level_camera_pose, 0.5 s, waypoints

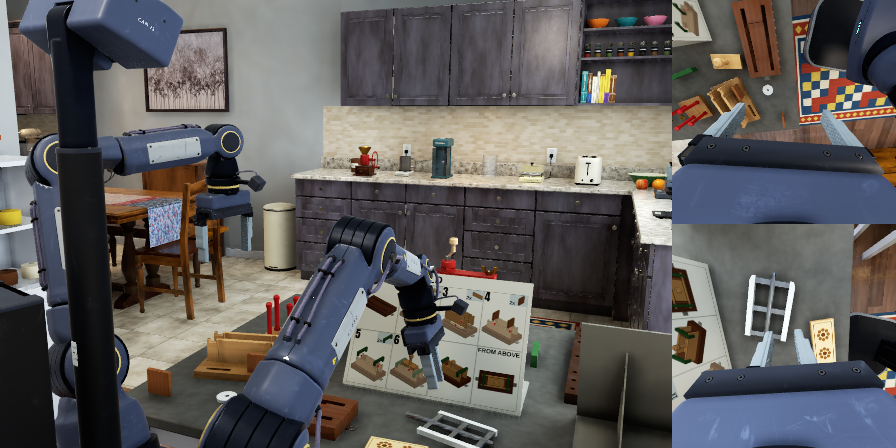R 200 540 1180, 23 97 -11, -41 -1 -91, 30. L -227 289 1249, 0 100 0, -59 0 -81, 110. Base. Camera 669, 0 18 98, 100 0 0
R550635545523597489459499409030 L443572562500600500441500419110 B500500500

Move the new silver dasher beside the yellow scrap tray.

R558649553523596482440500420030
